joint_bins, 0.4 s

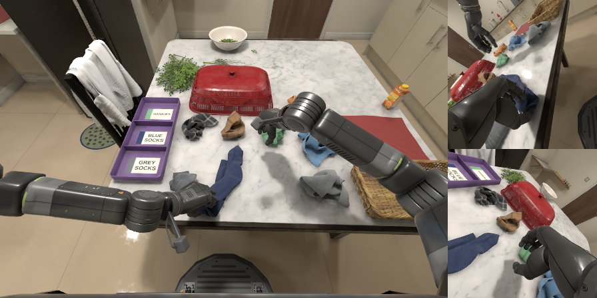R joints 51 39 -56 108 38 -75 41, 502 -136 145, 0 0 -100, 96 26 0, 37, tips 15 22 124, 21 74 125, 4 75 125, -12 75 122, -28 77 109. L joints 65 48 -112 131 7 -46 65, 293 61 48, 7 -9 -99, -64 76 -11, 28, tips 15 -26 124, 21 -68 125, 4 -69 125, -13 -69 122, -28 -71 109. Torso joints 321. Base. Head 0 52. Camera 77 0 644, 60 0 -80, 0 -100 0

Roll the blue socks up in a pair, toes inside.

123 95 117 103 91 119 160 100 128 125 128 128 127 128 128 127 128 128 127 128 128 127 128 148 137 130 147 156 116 119 98 128 130 128 128 125 128 128 125 128 128 125 128 128 125 128 128 128 128 128 128 128
